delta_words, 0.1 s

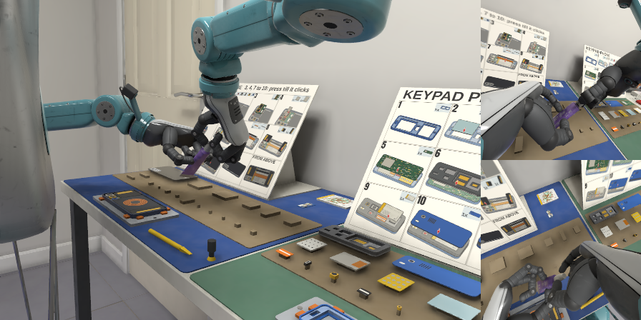R -57 125 712, -53 67 52, 72 68 -14, 10, tips 17 27 107, 19 60 108, 7 44 66. L -73 151 730, 53 54 -66, -78 0 -63, 8, tips 17 -30 108, 19 -61 108, 6 -45 63. Base. Camera 252, 1 19 98, 100 -4 0

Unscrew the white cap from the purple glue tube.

R right 0 tipaway 0 open 1t500500500i500502500m500500502 L right 0 tipaway 0 close 8t500486494i503517487m500500501
